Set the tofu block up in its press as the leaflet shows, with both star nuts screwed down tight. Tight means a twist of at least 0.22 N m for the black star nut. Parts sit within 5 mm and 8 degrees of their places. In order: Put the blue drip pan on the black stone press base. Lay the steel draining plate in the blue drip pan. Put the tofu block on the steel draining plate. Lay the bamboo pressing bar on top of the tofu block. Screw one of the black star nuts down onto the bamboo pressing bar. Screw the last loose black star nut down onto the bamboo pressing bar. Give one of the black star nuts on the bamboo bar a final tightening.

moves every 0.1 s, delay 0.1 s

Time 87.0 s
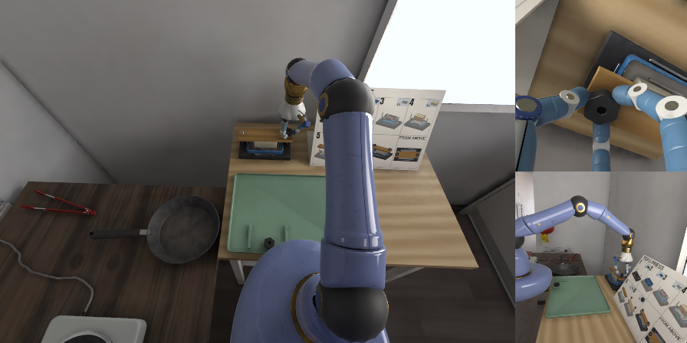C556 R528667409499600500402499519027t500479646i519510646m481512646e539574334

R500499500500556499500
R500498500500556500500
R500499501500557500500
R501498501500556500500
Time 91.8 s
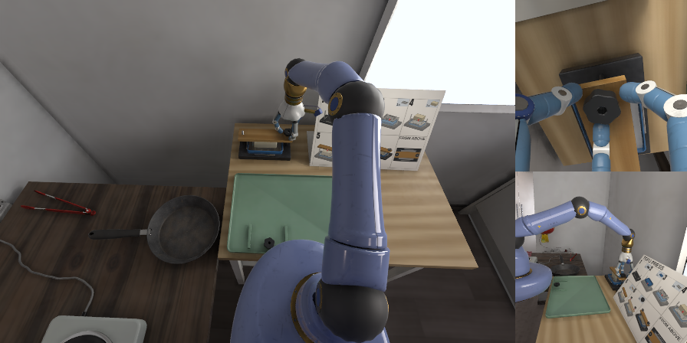C556 R528667409500600500437500422042t500471647i525514647m475515646e544576335

R500500500501447500500
R500500499501468500500
R500500499500488500500
hold
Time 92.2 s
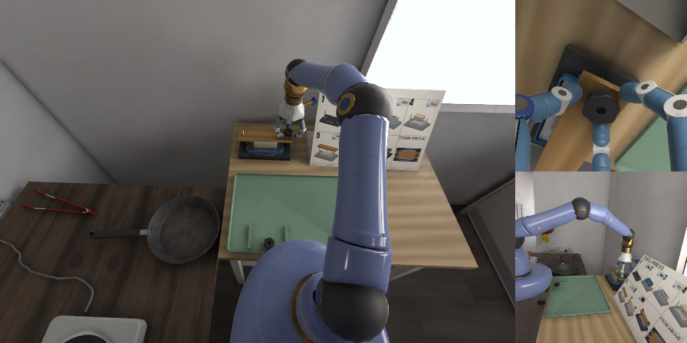C556 R528667409500600500494500400042t500471647i525514647m475515646e548577335

hold
R500499500500505500500t500503500i497498500m502499500
R500499500500511500500t500505500i495497500m504498500
R500499500500518500500t500505500i495497500
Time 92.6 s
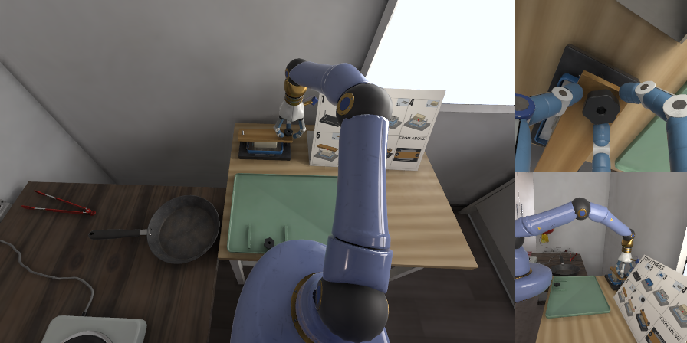C556 R528667409500600500490500401039t500473647i524514647m476514646e548577335

R499499500500526500500t500505500i495497500m504497500
R500500500499540500500t500505500i495497500m504497500
R500500500499552500500t500503500i499500499m504497500
R499500500500557499500t500503499i494498498m504498499
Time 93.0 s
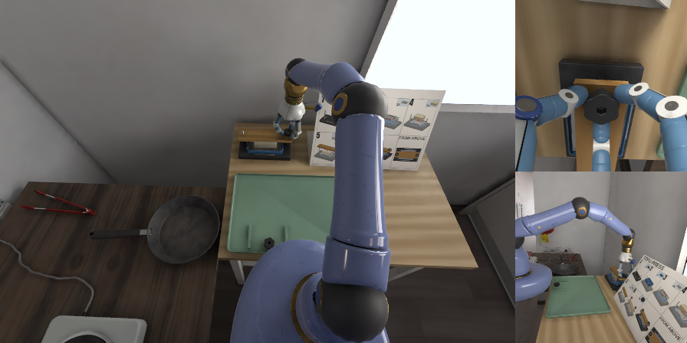C556 R528667409499600500443499418031t500477647i521511648m479512647e546576335

R500500500500558499500t500508496i488494494m509494495
R500500499500558500500t500513494i481491491m515490492
R500499500500559500500t500514493i480491490m516490491
R500499500500558500500t500513494
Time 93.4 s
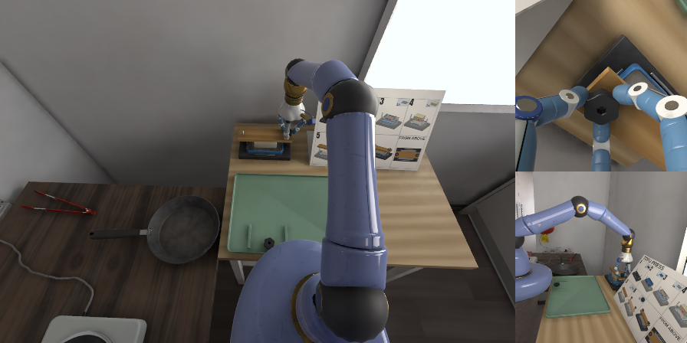C556 R528667409500600500400500492028t500478646i520510647m481512646e541574335

R500499500500558499500
R500498500500558499500
R500498500500559500500
R500499500500558500500
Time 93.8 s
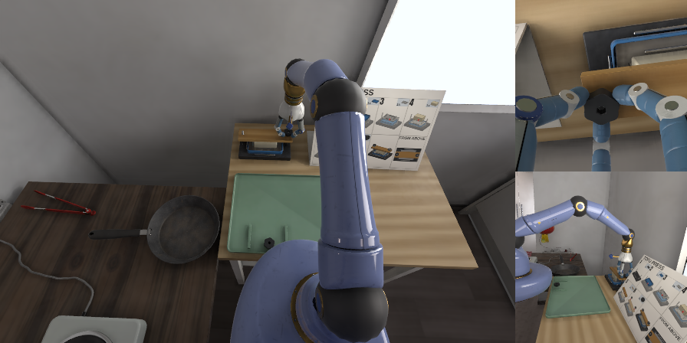C556 R528667409500600500431500572028t500478646i520510647m481512646e535574334

R500498500500558500500e484501499
R500498500500558500500
R500498500500558499500
R500498500500558499500
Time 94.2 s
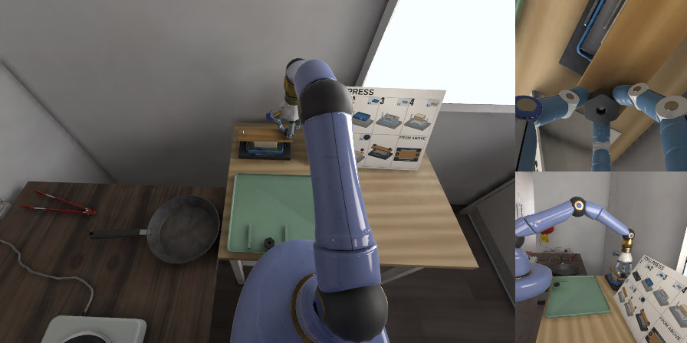C556 R528667409500600500513500599028t500478646i519510647m481512646e529574334

R500498500500558500500
R501498500500558500500
R501498500500558499500
R500498499500559499500i482492491
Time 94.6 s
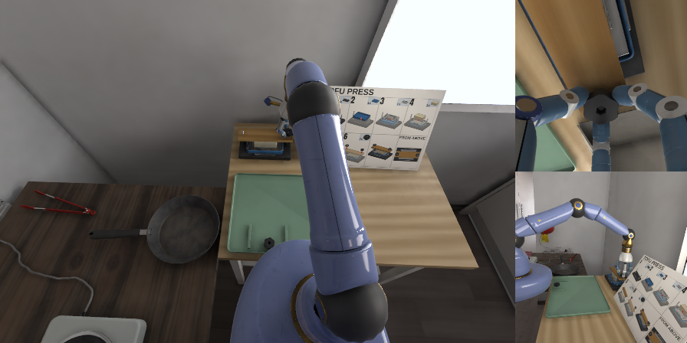C556 R528667409500600499585501553028t500478646i519510647m481511646e524575334

R500498499501559500500
R501498499501558500500
R500498499500558500500
R500498499499558499500
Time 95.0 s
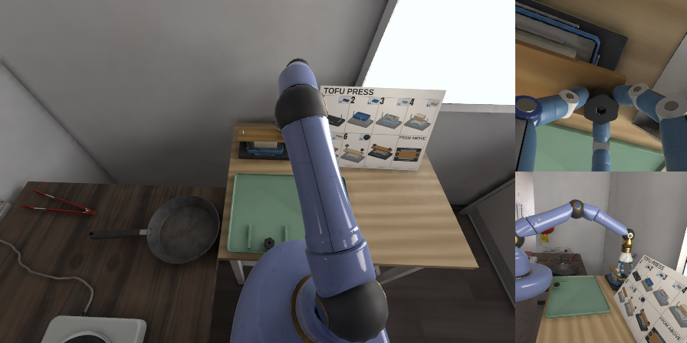C556 R528667409500600500594500467028t500478646i519510647m481511646e519576333

R500498499500554499500
R500498499500533500500
R500497499500512500500
hold
